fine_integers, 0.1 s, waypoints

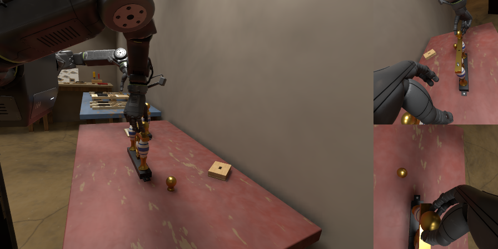R 411 -17 193, 27 45 -85, -43 -74 -52, 33, tips 13 13 105, 20 58 106, 5 58 106, -8 34 56, -18 33 50. L 370 351 277, -22 -20 -95, -66 75 -1, 58, tips 12 -4 104, 20 -74 105, 5 -74 105, -8 -34 56, -18 -33 50. Camera 336 -674 386, 33 91 -27, 94 -32 7
41128,-1686,19330,-25131,6839,-1992,3269,1290,1263,10456,2027,5800,10601,480,5785,10556,-817,3385,5558,-1750,3309,5042,36950,35104,27716,10125,-26690,1621,5787,1239,-390,10411,1954,-7429,10547,492,-7446,10503,-834,-3373,5552,-1795,-3302,5028

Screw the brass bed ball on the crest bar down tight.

41122,-1586,19316,-24059,10472,-3005,1520,1337,2787,10204,1932,5035,10347,480,5237,10302,-822,3387,5457,-1750,3309,4892,36979,35131,27696,10089,-26633,1634,5826,1255,-387,10408,1950,-7405,10546,432,-7403,10519,-839,-3381,5382,-1754,-3222,5037
